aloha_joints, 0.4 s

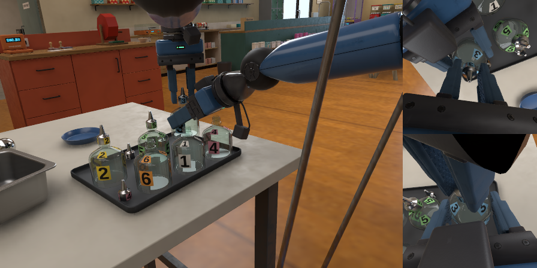R joints -33 3 74 1 -19 -2, 540 87 82, 71 47 -52, 56 -83 0, 64. L joints -15 20 79 0 -99 7, 541 89 130, 0 0 -100, 14 99 0, 28. Torso joints 802. Base. Camera -109 255 282, 90 -28 -34, -32 -95 -5
[-0.270, 0.350, 1.384, -0.003, -1.735, 0.131, 0.30, -0.579, 0.060, 1.285, 0.024, -0.325, -0.032, 0.68, 0.802, 0.000, 0.000, 0.000]

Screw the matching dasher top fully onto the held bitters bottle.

[-0.269, 0.352, 1.381, -0.002, -1.736, 0.647, 0.00, -0.579, 0.059, 1.287, 0.024, -0.325, -0.031, 0.58, 0.802, 0.000, 0.000, 0.000]
